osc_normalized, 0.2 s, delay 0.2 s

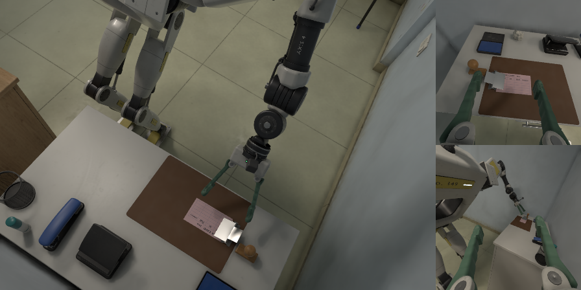R 484 -108 313, -37 93 -7, 85 37 37, 124. L 413 689 106, 75 3 -66, -1 -100 -5, 122. Camera 673 699 961, -42 -13 -90, -50 86 11

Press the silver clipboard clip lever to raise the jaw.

[0.000, 0.000, 0.000, 0.000, 0.000, 0.000, -1.00, -0.085, -0.050, 0.082, -0.023, -0.008, -0.004, -1.00]
